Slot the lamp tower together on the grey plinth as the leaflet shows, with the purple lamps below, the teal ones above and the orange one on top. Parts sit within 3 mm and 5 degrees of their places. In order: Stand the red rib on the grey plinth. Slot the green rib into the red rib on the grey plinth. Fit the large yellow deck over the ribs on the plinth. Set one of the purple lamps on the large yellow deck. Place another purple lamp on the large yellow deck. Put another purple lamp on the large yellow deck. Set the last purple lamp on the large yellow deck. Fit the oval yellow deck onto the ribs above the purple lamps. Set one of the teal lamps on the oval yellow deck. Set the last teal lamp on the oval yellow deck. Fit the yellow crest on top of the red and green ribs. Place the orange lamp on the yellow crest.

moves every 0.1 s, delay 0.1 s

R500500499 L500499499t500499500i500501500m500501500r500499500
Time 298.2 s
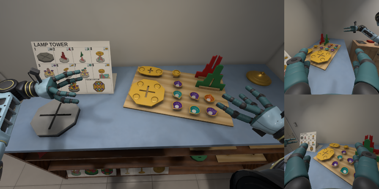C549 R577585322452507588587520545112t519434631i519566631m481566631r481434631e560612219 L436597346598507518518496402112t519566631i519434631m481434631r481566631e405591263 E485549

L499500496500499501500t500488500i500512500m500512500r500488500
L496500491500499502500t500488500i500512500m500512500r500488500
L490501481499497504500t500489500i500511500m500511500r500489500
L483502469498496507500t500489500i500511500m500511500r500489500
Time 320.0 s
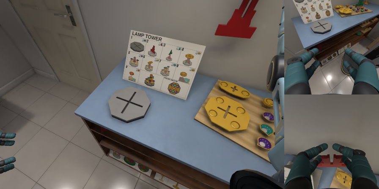C549 R610534413517558580598500479010t519484628i519510626m481531631r481468631e591552311 L402604286571558541551500414064t519540631i519460631m481460631r481540631e390585192 E485549

hold
hold
hold
hold
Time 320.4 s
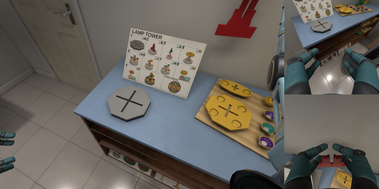C549 R610534413517557580598500479010t519484628i519510626m481531631r481468631e591552311 L402604286571558541551500414064t519540631i519460631m481460631r481540631e390585192 E485549

hold
hold
hold
hold
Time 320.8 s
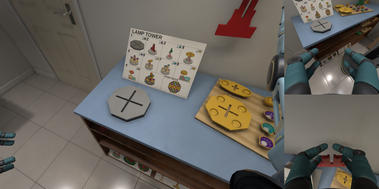C549 R610534413517558580598500479010t519484628i519510626m481531631r481468631e591552311 L402604286571558541551500414064t519540631i519460631m481460631r481540631e390585192 E485549

hold
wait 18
R494499496
R485499493500501500500
R469500487500502500500
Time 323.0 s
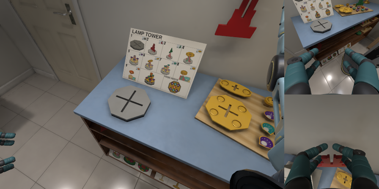C549 R610534412517558580598500479010t519484628i519510626m481531631r481468631e591552311 L402604286571558541551500414064t519540631i519460631m481460631r481540631e390585192 E485549

R454501481
R441502477500503500500
R434503474500503500500
R432506474500503500500
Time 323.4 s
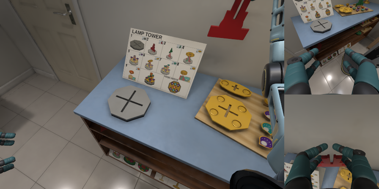C549 R597534408519557580597500477010t519484628i519510626m481531631r481468631e590558311 L402604286571558541551500414064t519540631i519460631m481460631r481540631e390585192 E485549

R432511474499503501500e485518504
R435519475499503501500e486518503
R437526475499503501500
R438533476499503500500
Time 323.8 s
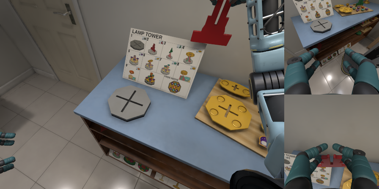C549 R576537400522557579596500473010t519484628i519510626m481531631r481468631e586565312 L402604286571558541551500414064t519540631i519460631m481460631r481540631e390585192 E485549

R439536476499503500500
R440537477499503500500
R440537477499503501500
R440537477500503501500e473520501
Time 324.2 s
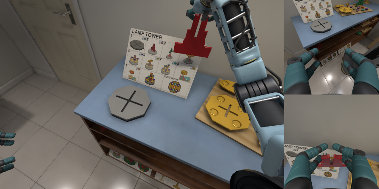C549 R556548393525557578595500470010t519484628i519510626m481531631r481468631e580573313 L402604286571558541551500414064t519540631i519460631m481460631r481540631e390585192 E485549

R440538476500503501500e472518500
R440538476500503500500e470517500
R441537476499503500500e466516499
R441537477499503500500e464516498 L501500499
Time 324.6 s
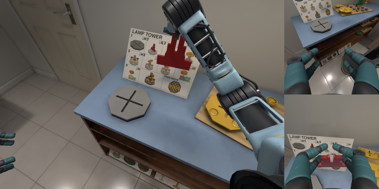C549 R534562385528557577594500466010t519484628i519510626m481531631r481468631e569581313 L402604286571558541551500414064t519540631i519460631m481460631r481540631e390585192 E485549

R441537477e462514497
R441537477500502500500e457518493
R441537477500503500500e449523486
R441537476e442528478
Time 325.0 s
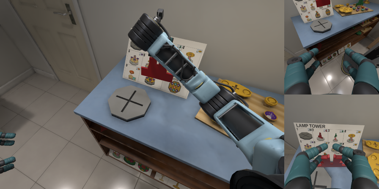C549 R517573379530557576593500463010t519484628i519510626m481531631r481468631e559584312 L402604286571558541551500414064t519540631i519460631m481460631r481540631e390585192 E485549

R441537476500503501500e438528470
R443537477e439525464
R446536478500503500500e443520462
R456533481e454514465
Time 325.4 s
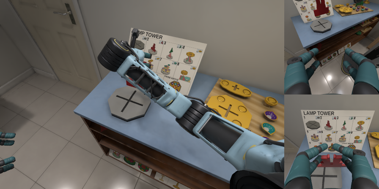C549 R496587371533557575592500460010t519484628i519510626m481531631r481468631e536595301 L402604286571558541551500414064t519540631i519460631m481460631r481540631e391585192 E485549

R467529485e468509474
R481521491
R492514495 L502499499
R499507498
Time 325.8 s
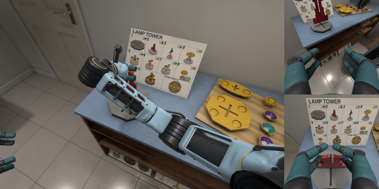C549 R486595367535557574591499458010t519484628i519510626m481531631r481468631e529597295 L403604286571557541551500414064t519540631i519460631m481460631r481540631e391585192 E485549

R501503499
hold
hold
hold
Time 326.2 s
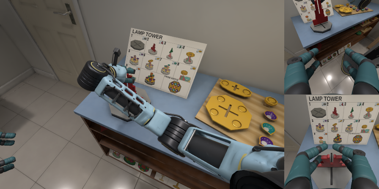C549 R485597367534557575591500459010t519484628i519510626m481531631r481468631e528598294 L403604286571557541551500414064t519540631i519460631m481460631r481540631e391585192 E485549

hold
hold
R502499500
hold
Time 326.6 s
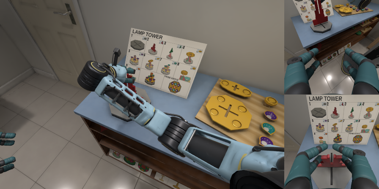C549 R485597367534557575591500459010t519484628i519510626m481531631r481468631e528598294 L403604286571557541551500414064t519540631i519460631m481460631r481540631e391585192 E485549

hold
R502499499
hold
hold
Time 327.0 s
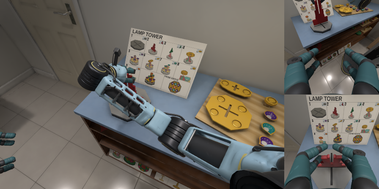C549 R485597367534557575591500459010t519484628i519510626m481531631r481468631e528598294 L403604286571557541551500414064t519540631i519460631m481460631r481540631e391585192 E485549

hold
hold
hold
hold
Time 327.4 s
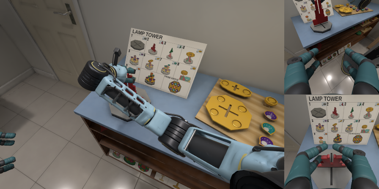C549 R485597367534557575591500459010t519484628i519510626m481531631r481468631e528598294 L403604286571557541551500414064t519540631i519460631m481460631r481540631e391585192 E485549

hold
hold
hold
hold
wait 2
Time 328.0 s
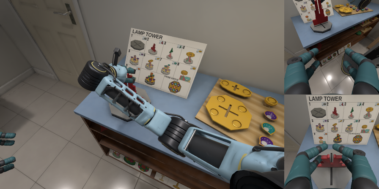C549 R485597367534557575591500459010t519484628i519510626m481531631r481468631e528598294 L403604286571557541551500414064t519540631i519460631m481460631r481540631e391585192 E485549

hold
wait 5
R501501499
R501503500
R501506500501501500500
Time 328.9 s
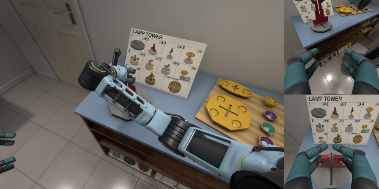C549 R485597367534557575591500459010t519484628i519510626m481531631r481468631e528598294 L403604286571557541551500414064t519540631i519460631m481460631r481540631e391585192 E485549

R501507500
R501507499
R501506499
R501506499
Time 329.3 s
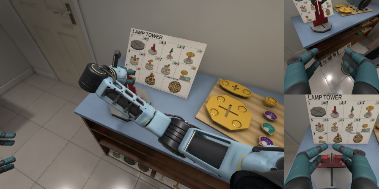C549 R485599367535557575591500458010t519484628i519510626m481531631r481468631e528598293 L403604286571557541551500414064t519540631i519460631m481460631r481540631e391585192 E485549

R501506499
R501506499
R501505499
hold
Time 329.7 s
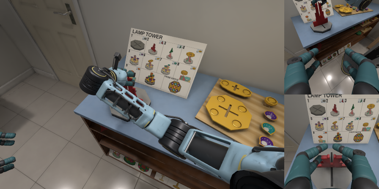C549 R485602367535557575591500458010t519484628i519510626m481531631r481468631e529599293 L403604286571557541551500414064t519540631i519460631m481460631r481540631e391585192 E485549

hold
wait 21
R501500500
R502501500500500501500
R502502499499499501500
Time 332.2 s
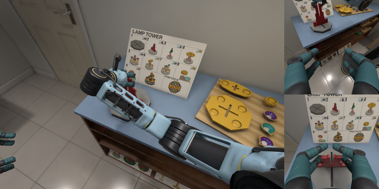C549 R485603367535557575591500458010t519484628i519510626m481531631r481468631e529599292 L403604286571557541551500414064t519540631i519460631m481460631r481540631e391585192 E485549

R502502499i500501500
Rt500494501i500507502m500485496r500516496
Rt500484503i500520505m500498499r500502499
R501500499t500478503i500528505m500508500r500493500
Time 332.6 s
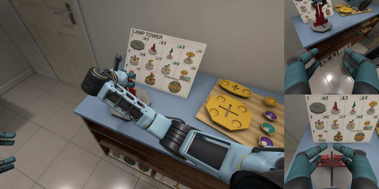C549 R485603367534557575591500459023t519477629i519517628m481532631r481468631e529600292 L403604286571557541551500414064t519540631i519460631m481460631r481540631e391585192 E485549

Rt500483502i500524503m500509500r500491500
Rm500509500r500492500
Ri500506500m500504500r500496500
Rm500501500r500499500
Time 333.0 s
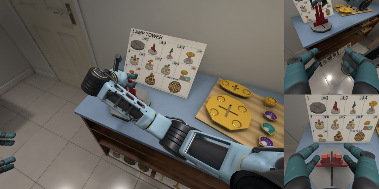C549 R485603367534557575591500459062t519461631i519539631m481540631r481460631e529600292 L403604286571557541551500414064t519540631i519460631m481460631r481540631e391586192 E485549

hold
hold
hold
hold
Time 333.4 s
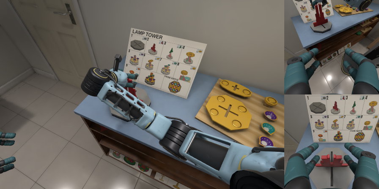C549 R485604367534557575591500459063t519460631i519539631m481541631r481460631e529600292 L403604286571557541551500414064t519540631i519460631m481460631r481540631e391585192 E485549

hold
hold
hold
R501497499
R501494499
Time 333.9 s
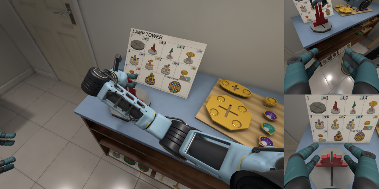C549 R485603367534557575591500459063t519460631i519539631m481541631r481460631e529600292 L403604286571557541551500414064t519540631i519460631m481460631r481540631e391585192 E485549

R501487500
R502480500
R502474499
R502471499
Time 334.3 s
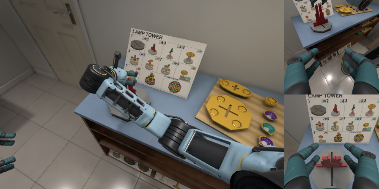C549 R485599367534558574591500459063t519460631i519539631m481541631r481460631e529599293 L403604286571557541551500414064t519540631i519460631m481460631r481540631e391586192 E485549

R501474499
R501480499
R501488499
hold
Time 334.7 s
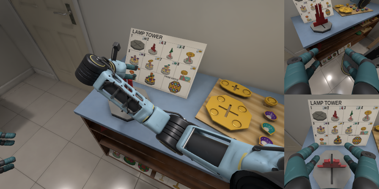C549 R485592367534558575591500459063t519460631i519539631m481541631r481460631e527596295 L403604286571557541551500414064t519540631i519460631m481460631r481540631e391586192 E485549

hold
hold
hold
B500500496
B501499485
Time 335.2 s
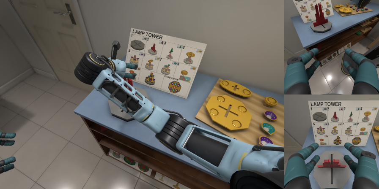C549 R485591367534557575591500459063t519460631i519539631m481541631r481460631e526595295 L403604286571557541551500414064t519540631i519460631m481460631r481540631e391586192 E485549

B502498469
B503498453
R503500501 B503497441
B504497432
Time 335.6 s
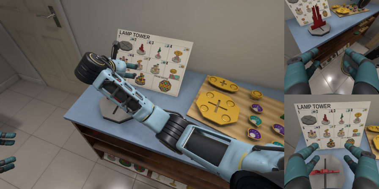C549 R485591367534557575591500459063t519460631i519539631m481541631r481460631e525595295 L403604286571557541551500414064t519540631i519460631m481460631r481540631e391585190 E485549

B504496428
B504496427
R501499499 B504496432
B504497441
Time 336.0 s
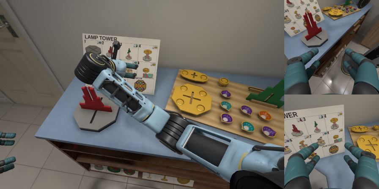C549 R485591367534558574591500459063t519460631i519539631m481541631r481460631e526595295 L403604286571558541551500414064t519540631i519460631m481460631r481540631e391585192 E485549

B503498454
B501499469
B500500485
hold
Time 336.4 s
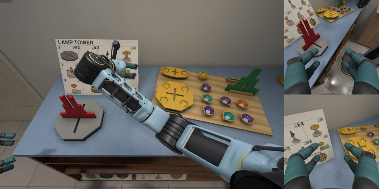C549 R485591367534558574591500459063t519460631i519539631m481541631r481460631e526595294 L402604285571558541551500414064t519540631i519460631m481460631r481540631e391585192 E485549

hold
hold
hold
hold
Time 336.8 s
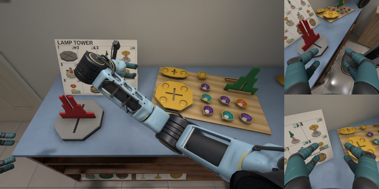C549 R485591367534557575591500459063t519460631i519539631m481541631r481460631e526595295 L403604286571557541551500414064t519540631i519460631m481460631r481540631e391585192 E485549

hold
hold
R507499500
R514499501t500493500i500507500m500506500r500494500
R528499502500499500500t500485500i500516500m500514500r500485500
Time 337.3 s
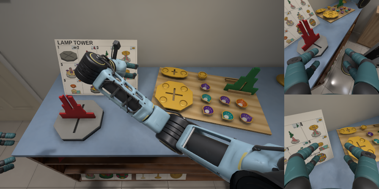C549 R486591367534557575591500459063t519460631i519540631m481541631r481460631e527595295 L403604286571557541551500414064t519540631i519460631m481460631r481540631e391586192 E485549

R541498504e520519493
R555498505500498500500e523525485
R565498507500498500500e526526483
R571498507m500502500e527525480
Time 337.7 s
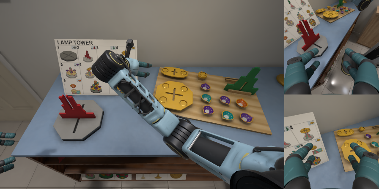C549 R501590369531558575592501461093t519446631i519555631m481554631r481445631e535603292 L403604286571557541551500414064t519540631i519460631m481460631r481540631e391585192 E485549

R574499508501499499500e530522484
R574500508501498499500e534518487
R574500508e538515491
R574500507500498499500e540512492
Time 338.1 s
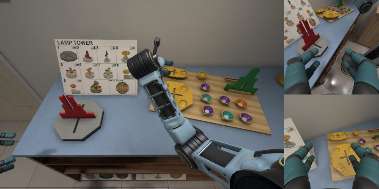C549 R524590372529558576593501464093t519446631i519555631m481555631r481445631e545610287 L402604286571557541551500414064t519540631i519460631m481460631r481540631e391586192 E485549

R574500507e540509492
R574501507500498500500e539507491
R574501507e538505491
R573501508501498500500e537504491
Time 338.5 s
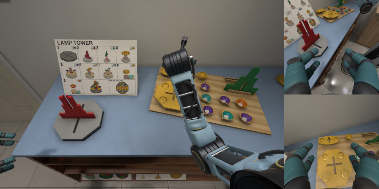C549 R544591374528558577594501466093t519446631i519555631m481555631r481445631e555612285 L402604286571557541551500414064t519540631i519460631m481460631r481540631e390585192 E485549

R573500508501498499500e535502491
R573501507500498499500e533500491
R573501507500498500500e532498492
R573501507500498500500e531496493
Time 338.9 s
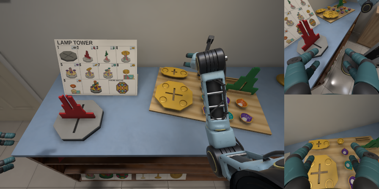C549 R570591377525558578595500469093t519445631i519555631m481555631r481445631e569613281 L402604286571557541551500414064t519540631i519460631m481460631r481540631e390585192 E485549

R573501507e530495495
R573500507501498500500e528493496
R573501507e527492498
R573501507501498500500e527490499
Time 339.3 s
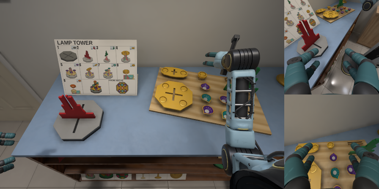C549 R594592380523558578596501471093t519445631i519555631m481555631r481445631e578611280 L402604286571557541551500414064t519540631i519460631m481460631r481540631e390585192 E485549

R573501507500498499500
R572501507500498499500
R572502507500498500500
R570507506501498500500
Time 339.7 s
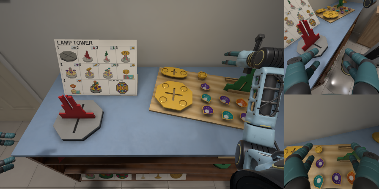C549 R617592383521558579597500474093t519445631i519555631m481555631r481445631e587606281 L402604286571557541551500414064t519540631i519460631m481460631r481540631e390585192 E485549

R566513506
R558524505501499499500
R548532504500499499500
R534536503
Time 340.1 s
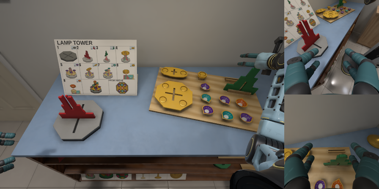C549 R637598385519557580597501476093t519445631i519555631m481555631r481445631e593602282 L402604286571557541551500414064t519540631i519460631m481460631r481540631e390585192 E485549

R521535501
R510527500500500500500
R503519499
R500510499
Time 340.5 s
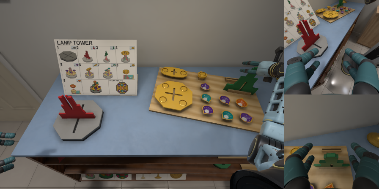C549 R642607385519557580597500477093t519445631i519555631m481555631r481445631e593602281 L402604286571558541551500414064t519540631i519460631m481460631r481540631e390585192 E485549

hold
hold
hold
R500500499
hold
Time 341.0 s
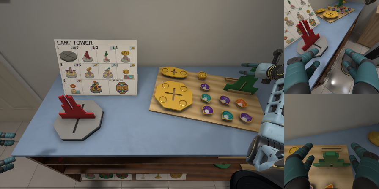C549 R642609385519557580597500476093t519445631i519555631m481555631r481445631e592603281 L402604286571558541551500414064t519540631i519460631m481460631r481540631e390585192 E485549

hold
hold
R499500499
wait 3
R499503499
R499508498
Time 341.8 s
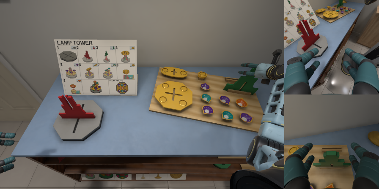C549 R642610385519557580597500476093t519445631i519555631m481555631r481445631e592603281 L402604286571558541551500414064t519540631i519460631m481460631r481540631e390585192 E485549

R499515498e499504494
R500520498
R500520499
R500517499
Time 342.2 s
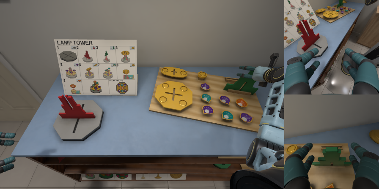C549 R641615385519557580597500476093t519445631i519555631m481555631r481445631e592604279 L402604286571558541551500414064t519540631i519460631m481460631r481540631e390585192 E485549

R499511499
hold
hold
Rt500505500i500495500m500495500r500506500
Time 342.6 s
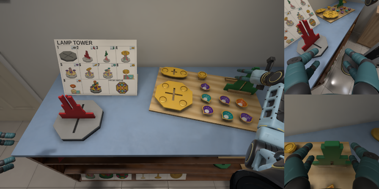C549 R641618385519557580597500477093t519445631i519555631m481555631r481445631e591605279 L402604286571558541551500414064t519540631i519460631m481460631r481540631e390585192 E485549

Rt500511500i500489500m500488500r500512500
Rt500511500i500489500r500512500
Rt500511500i500489500m500489500r500511500
Rt500511500i500489500m500502500r500499500
